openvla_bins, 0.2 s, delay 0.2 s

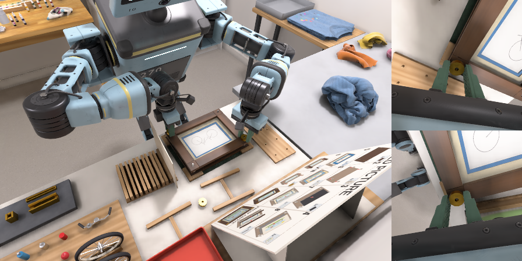R -97 -2 865, 1 66 75, 46 67 -59, 25. L 179 20 841, 2 65 76, -71 -53 47, 26. Base. Camera 706, -1 -66 -75

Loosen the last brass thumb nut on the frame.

128 128 128 127 73 63 44 128 128 128 127 71 65 37 128 128 128
